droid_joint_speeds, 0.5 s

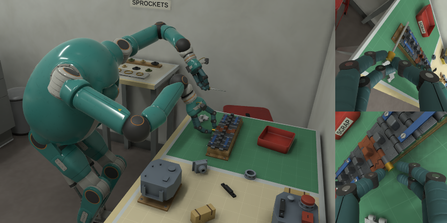R joints 96 38 -55 104 -141 94 29, 609 -14 39, 60 6 -80, -54 -71 -46, 18, tips 0 -18 145, 12 17 146, -12 17 146. L joints 87 98 -50 130 -106 48 14, 545 220 122, 62 -35 -71, 36 -67 65, 0, tips 0 8 145, 12 -13 146, -12 2 144. Torso joints 335. Base. Camera 738 -1139 675, -24 86 -45, 96 28 2

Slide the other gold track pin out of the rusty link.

[0.00, -0.01, -0.01, -0.04, -0.01, -0.03, -0.02, 0.92, 0.000, 0.010, 0.001, 0.000, -0.009, 0.000, 0.000, -0.009, 0.000, 0.00, 0.00, 0.00, -0.01, 0.00, 0.00, 0.00, 1.00, 0.000, 0.000, 0.000, 0.000, 0.000, 0.000, 0.000, 0.000, 0.000, 0.000, 0.000, 0.000, 0.000]
